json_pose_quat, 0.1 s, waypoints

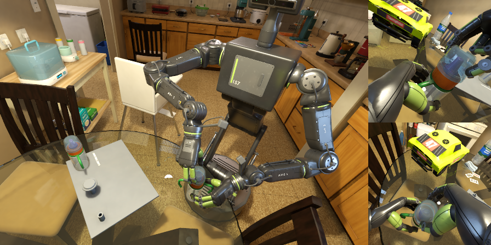R 506 34 160, -15 28 -95, 98 18 -10, 47, tips 15 16 124, 23 78 125, 6 78 125, -10 42 56, -22 41 51. L 502 44 59, 23 -88 -42, -97 -25 0, 53, tips 16 -13 125, 21 -81 125, 4 -80 125, -12 -77 122, -28 -76 109. Base. Camera 855 182 693, -65 -42 -64, -60 80 8
{"right": {"position": [0.506, 0.034, 0.160], "rotation": [0.148, -0.637, -0.754, -0.061], "gripper": 0.047, "thumb": [0.015, 0.016, 0.124], "index": [0.023, 0.078, 0.125], "middle": [0.006, 0.078, 0.125], "ring": [-0.010, 0.042, 0.056], "little": [-0.022, 0.041, 0.051]}, "left": {"position": [0.502, 0.044, 0.059], "rotation": [0.329, 0.665, -0.518, 0.426], "gripper": 0.053, "thumb": [0.016, -0.013, 0.125], "index": [0.021, -0.081, 0.125], "middle": [0.004, -0.080, 0.125], "ring": [-0.012, -0.077, 0.122], "little": [-0.028, -0.076, 0.109]}, "base": [0.000, 0.000, 0.000]}

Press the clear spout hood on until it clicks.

{"right": {"position": [0.504, 0.034, 0.156], "rotation": [0.124, -0.634, -0.758, -0.086], "gripper": 0.032, "thumb": [0.019, 0.056, 0.111], "index": [0.022, 0.057, 0.121], "middle": [0.006, 0.057, 0.118], "ring": [-0.010, 0.041, 0.056], "little": [-0.021, 0.041, 0.052]}, "left": {"position": [0.503, 0.044, 0.059], "rotation": [0.329, 0.668, -0.515, 0.425], "gripper": 0.038, "thumb": [0.015, -0.039, 0.120], "index": [0.020, -0.066, 0.123], "middle": [0.005, -0.073, 0.123], "ring": [-0.012, -0.074, 0.122], "little": [-0.027, -0.078, 0.109]}}
